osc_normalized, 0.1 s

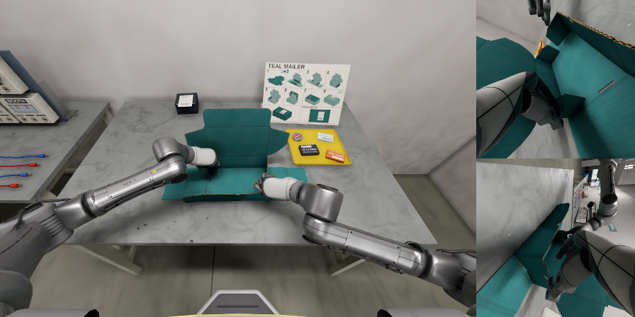R 512 -117 102, 79 -6 -61, 4 100 -5, 27, tips 15 20 122, 16 81 124, 7 47 80, -11 44 71. L 623 122 55, 45 7 -89, -15 99 0, 0, tips 18 -41 121, 20 -55 121, 7 -48 68, -12 -46 60. Base. Head 0 49. Camera 128 0 670, 66 0 -76, 0 -100 0

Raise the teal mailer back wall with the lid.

[0.113, 0.006, -0.082, 0.000, 0.000, 0.000, 0.47, 0.000, 0.000, 0.000, 0.000, 0.000, 0.000, 0.000, 0.000, 0.000, 0.000, 0.000, 0.000, 0.000, 0.000, -0.007, 0.000, 0.000, 0.000, 1.00, 0.000, 0.000, 0.000, 0.000, 0.000, 0.000, 0.000, 0.000, 0.000, 0.000, 0.000, 0.000, 0.000, 0.000, 0.000, 0.000, 0.000]
